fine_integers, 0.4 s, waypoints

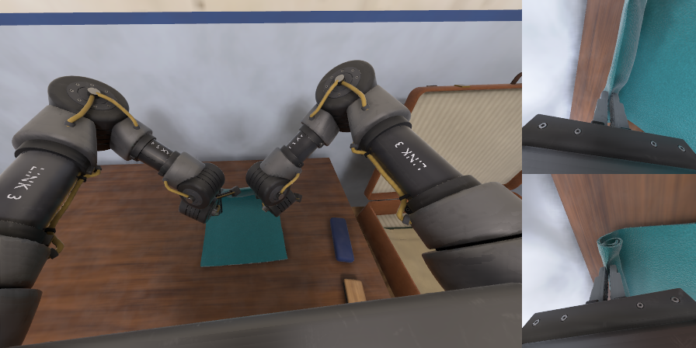R 518 -58 196, 69 9 -72, -72 1 -69, 6. L 518 107 195, 69 -9 -72, -72 0 -69, 6. Base. Head -6 49. Camera 128 -8 730, 66 -7 -75, -10 -100 0
51834,-5808,19619,-17699,17176,-6254,603,51801,10691,19468,-17674,18291,-8061,622,0,0,0,-996,8512

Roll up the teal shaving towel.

50911,-5845,17814,-17550,16996,-6475,404,50834,10750,17607,-17431,18091,-8289,402,0,0,0,-991,8512
